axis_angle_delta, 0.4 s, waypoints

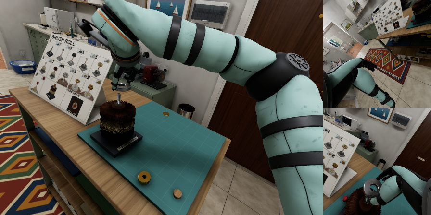R 635 -188 1076, 33 18 -93, 50 -87 1, 31, tips 13 11 105, 13 70 105, 5 38 53. L 343 320 1099, 0 0 -100, -100 0 0, 81, tips 13 10 103, 18 -89 104, 3 -90 105. Base. Head -33 14. Camera 242 -50 1240, 70 -53 -48, -52 -84 17

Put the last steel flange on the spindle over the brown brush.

right position: -1.0 1.1 -0.2; rotation: 0.43 0.88 0.18 0.4; gripper: 1.6; thumb: 0.2 2.0 -0.3; index: 0.2 -2.0 -0.3; middle: 0.0 0.0 0.0
left position: 0.0 0.0 0.0
base: 0.0 0.0 0.0
